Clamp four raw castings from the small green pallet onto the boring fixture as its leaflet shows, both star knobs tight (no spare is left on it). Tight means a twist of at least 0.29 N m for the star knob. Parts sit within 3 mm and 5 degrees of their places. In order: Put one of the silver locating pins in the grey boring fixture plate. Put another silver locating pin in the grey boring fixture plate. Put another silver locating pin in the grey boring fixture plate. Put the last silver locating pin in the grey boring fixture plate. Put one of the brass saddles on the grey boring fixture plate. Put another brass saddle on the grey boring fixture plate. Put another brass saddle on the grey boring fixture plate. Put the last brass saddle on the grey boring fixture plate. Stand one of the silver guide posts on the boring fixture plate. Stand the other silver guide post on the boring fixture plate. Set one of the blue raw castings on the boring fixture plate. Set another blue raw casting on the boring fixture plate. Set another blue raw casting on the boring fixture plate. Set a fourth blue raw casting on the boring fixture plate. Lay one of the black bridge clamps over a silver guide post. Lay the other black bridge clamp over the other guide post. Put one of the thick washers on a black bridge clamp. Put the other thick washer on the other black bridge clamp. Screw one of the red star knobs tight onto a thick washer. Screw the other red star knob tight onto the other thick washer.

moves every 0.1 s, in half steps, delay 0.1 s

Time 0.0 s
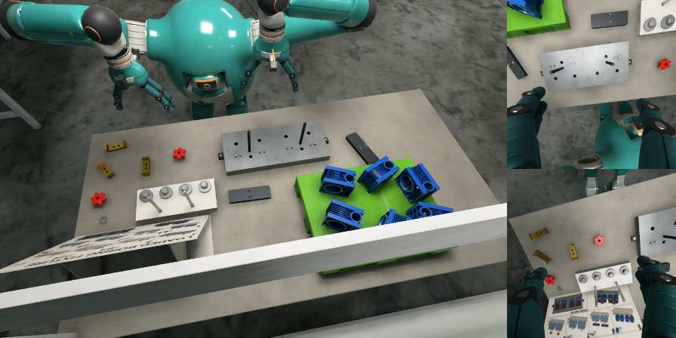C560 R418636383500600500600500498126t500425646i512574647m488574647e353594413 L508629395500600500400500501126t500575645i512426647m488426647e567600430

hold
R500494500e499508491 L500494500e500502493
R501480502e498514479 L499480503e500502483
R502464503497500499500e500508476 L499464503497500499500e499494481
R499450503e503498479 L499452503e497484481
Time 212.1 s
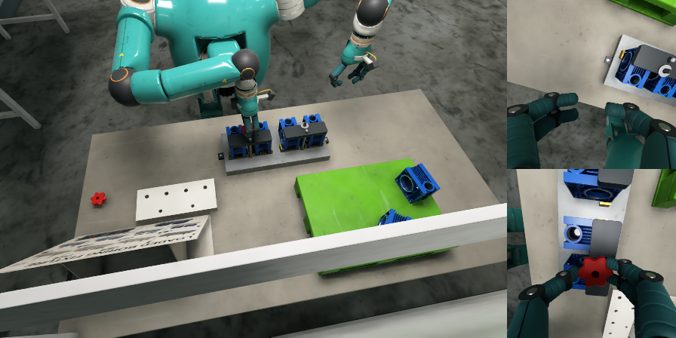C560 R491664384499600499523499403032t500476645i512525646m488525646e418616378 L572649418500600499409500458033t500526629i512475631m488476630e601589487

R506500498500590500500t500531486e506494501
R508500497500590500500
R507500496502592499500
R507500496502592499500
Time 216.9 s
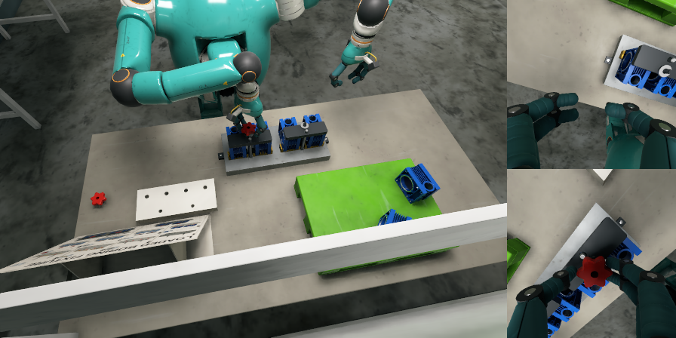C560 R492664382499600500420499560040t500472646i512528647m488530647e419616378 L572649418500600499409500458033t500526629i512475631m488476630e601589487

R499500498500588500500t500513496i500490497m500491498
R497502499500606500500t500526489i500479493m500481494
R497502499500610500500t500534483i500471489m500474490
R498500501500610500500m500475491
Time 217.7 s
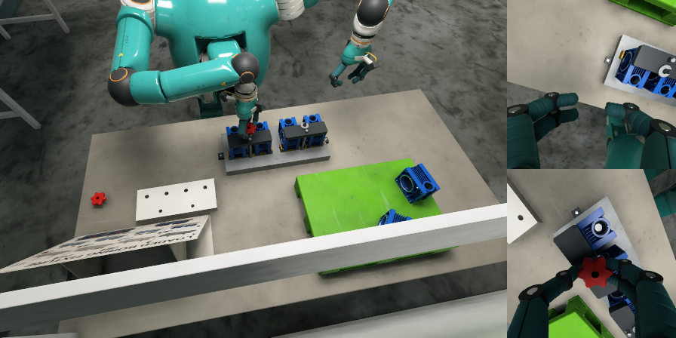C560 R490664382499600500543500590033t500475645i512526646m488526646e418616378 L572649418500600499409500458033t500526629i512475631m488476630e601589487

R501498504500612500500
R502498503500610500500e500494500
R502498503499610498500
R502498503497610499500
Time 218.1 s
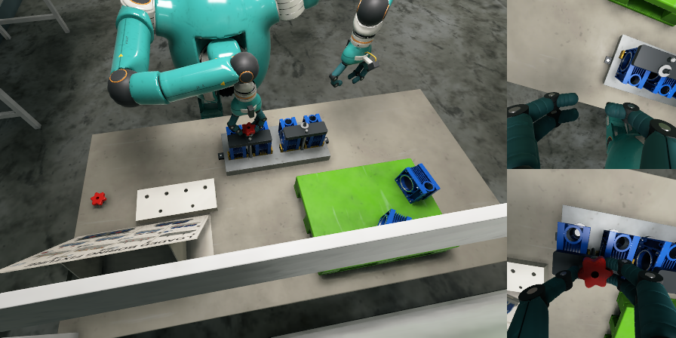C560 R490664383499600501596501529033t500475645i512525646m488526646e417616378 L572649418500600499409500458033t500526629i512475631m488476630e601589487

R504498502500610500500
R504498502500610500500
R506498501500612500500
R504498499500612500500e503494501
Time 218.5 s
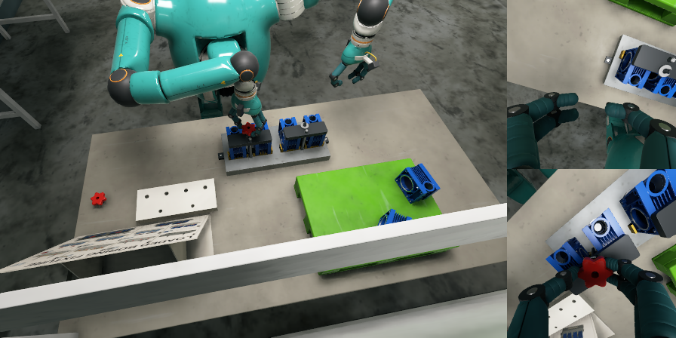C560 R490664384499600500586501450033t500475645i512525646m488526646e418616378 L572649418500600499409500458033t500526629i512475631m488476630e601589487

R504498499500610500500
R504498499500610500500
R505498497500610500500
R505498497500610500500
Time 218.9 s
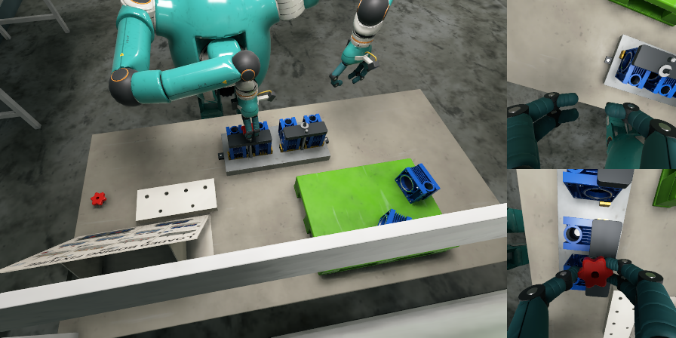C560 R491664384499600500521500402033t500475645i512525646m488526646e418616378 L572649418500600499409500458033t500526629i512475631m488476630e601589487

R503498498497612499500e502494499
R502498496498612501500
R502498496500608500500t500526489i500478493m500481494
R501498494500596500500t500509497i500492498m500493498
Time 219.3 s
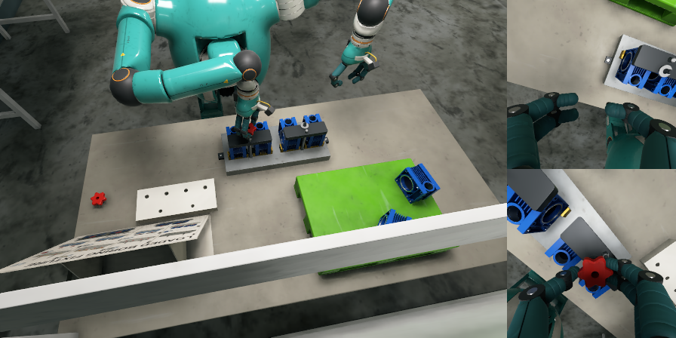C560 R492664384499600500442499418033t500475645i512525646m488526646e419616378 L572649418500600499409500458033t500526629i512475631m488476630e601589487

R499498496500578500500t500499500i500501500m500501500
R501498497500544500500t500498500i500502500m500502500
Rt500498500i500503500m500503500
R500500500t500497500i500504500m500504500
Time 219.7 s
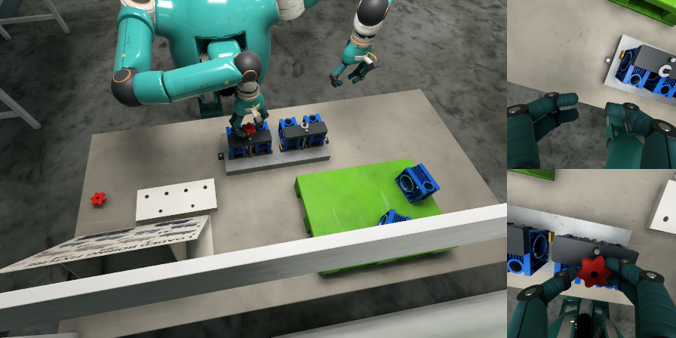C560 R492664383499600500408499461038t500472645i512527646m488527646e420616378 L572649418500600499409500458033t500526629i512475631m488476630e601589487

Rt500490500i500510500m500510500
Rt500491500i500511500m500511500
Rt500494500i500506500m500506500
Rm500501500
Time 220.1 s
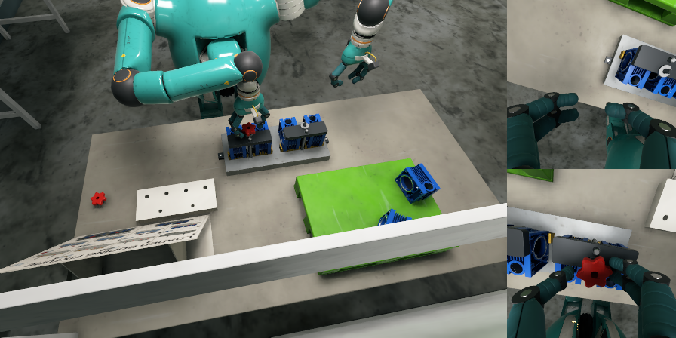C560 R492664383499600500408499462054t500464645i512535647m488536646e420616378 L572649418500600499409500458033t500526629i512475631m488476630e601589487

R500500500500498500500i500499500
R498500501500488500500
R498500501500452500500
R498500501500412500500
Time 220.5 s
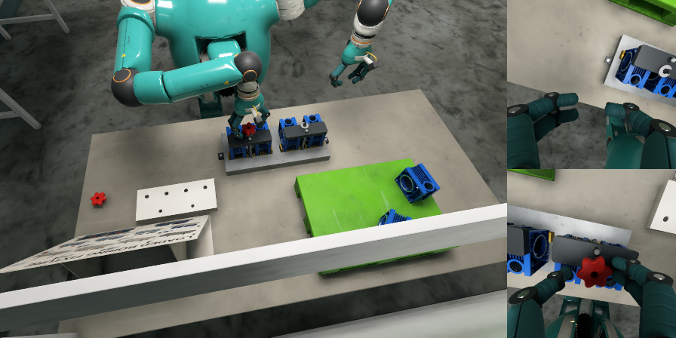C560 R492664383499600500409499458057t500463645i512537647m488537646e419616378 L572649418500600499409500458033t500526629i512475631m488476630e601589487

R499500503500394500500e497494499
R497500502500392500500
R497498502500390500500
R497500502500390500500
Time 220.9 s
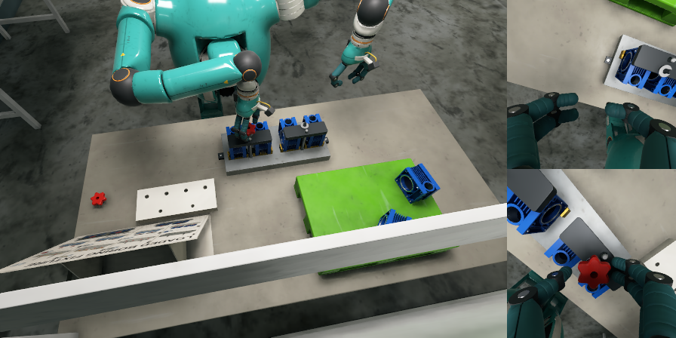C560 R491664384499600500460499409057t500463645i512537647m488537646e419616378 L572649418500600499409500458033t500526629i512475631m488476630e601589487

R497500499500390500500
R496500498500390500500
R496500498500390500500
R496500498500390500500
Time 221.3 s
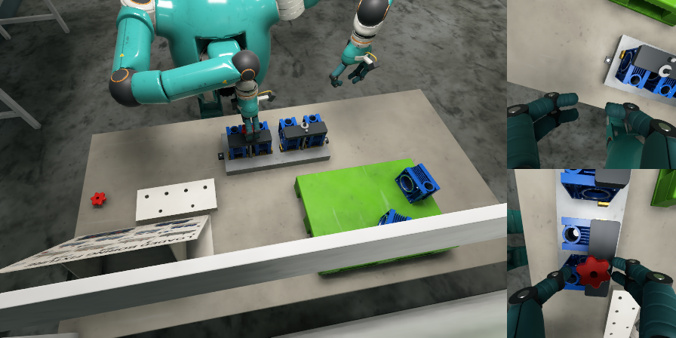C560 R491664384499600500540500408057t500463645i512537647m488537646e418616377 L572649418500600499409500458033t500526629i512475631m488476630e601589487

R498500497500390500500
R501500497501392502500
R501500497501392502500e500492500
R501500497500390500500
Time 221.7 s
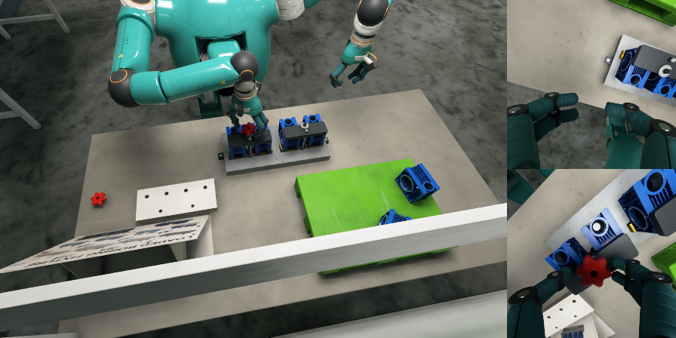C560 R490664383499600500594501467057t500463645i512537647m488537646e418616377 L572649418500600499409500458033t500526629i512475631m488476630e601589487

R499500496500390500500
R501500497500390500500
R501500497500390500500
R503500498500390500500
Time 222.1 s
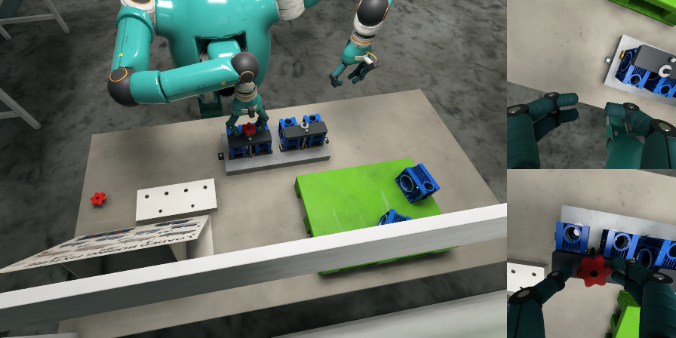C560 R490664383499600500589501547057t500463645i512537647m488537646e418616377 L572649418500600499409500458033t500526629i512475631m488476630e601589487

R503500498500390500500
R503500498500390500500
R502500499500390500500
R503500501500390500500
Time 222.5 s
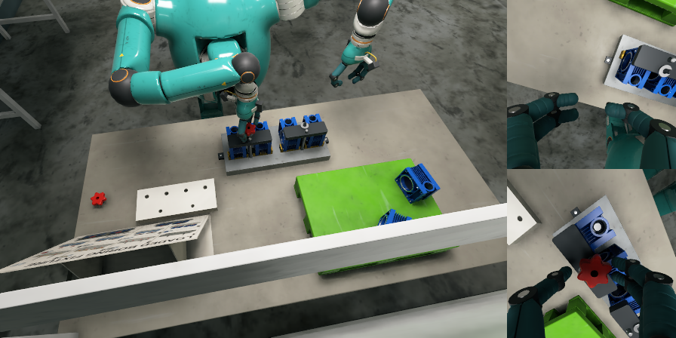C560 R491664382499600500526500597057t500463645i512537647m488537646e418616378 L572649418500600499409500458033t500526629i512475631m488476630e601589487

R504500502500390500500e503492501
R504500502500394500500t500504500i500496500m500496500
R503500501500406500500t500505500i500495500m500495500
R501500502500424500500i500495500m500495500
